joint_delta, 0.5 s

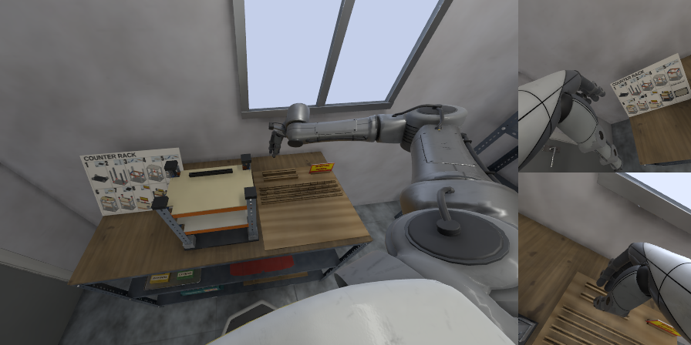R joints 56 72 -71 109 55 -55 81, 664 -328 1080, -11 24 -96, 95 -25 -18, 17, tips 16 34 135, 25 67 136, 7 68 135, -11 68 132. L joints 44 96 -8 121 90 -86 42, 536 441 1434, 0 0 -100, -100 0 0, 104, tips 9 10 133, 25 -112 135, 7 -113 135, -11 -113 131. Torso joints 902. Base. Head -23 47. Camera 129 -31 1600, 63 -26 -73, -39 -92 0

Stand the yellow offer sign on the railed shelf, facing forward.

R424559479430416616450501t500500500i500500499m500499500 L502495502499498494500500 B500500500 E499500
